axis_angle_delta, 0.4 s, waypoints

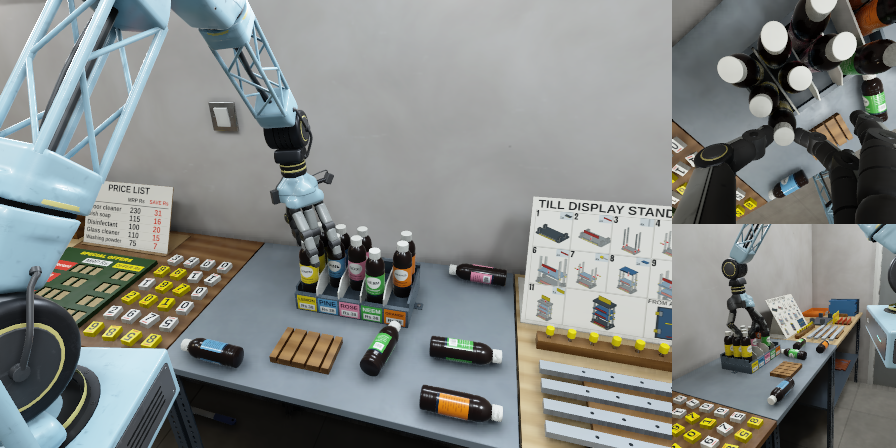R 676 -214 189, -4 -6 -100, -78 -62 7, 21, tips 0 -24 175, 30 95 177, 0 20 177, -30 94 176. Base. Camera -228 -406 717, 88 11 -47, 9 -99 -6

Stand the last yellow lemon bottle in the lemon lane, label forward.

position: -0.1 0.0 -0.4; gripper: 0.6; thumb: 0.0 1.4 -0.5; index: 0.0 0.0 0.0; middle: 0.0 -2.0 -0.8; ring: 0.0 0.0 0.0
